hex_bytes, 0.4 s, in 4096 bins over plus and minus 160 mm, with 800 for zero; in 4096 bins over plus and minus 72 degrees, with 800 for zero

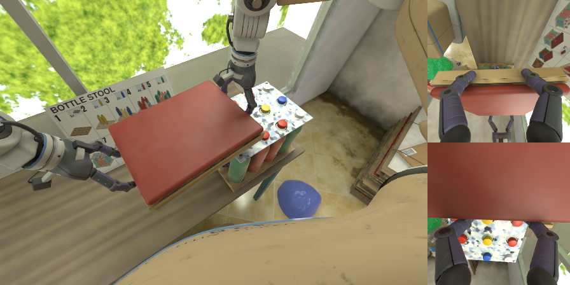R 68 396 400, -2 100 -2, -59 1 81, 84, tips 0 -50 146, 0 50 147. L -222 398 188, 35 90 25, -59 1 81, 84, tips 0 50 146, 0 -51 147. Base. Head -21 56. Camera 1483, 0 83 55, 100 0 0

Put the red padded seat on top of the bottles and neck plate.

4137587F27FC80481D5158008008008008008004787A09D680C8048165C2800800800800800800800800800800800
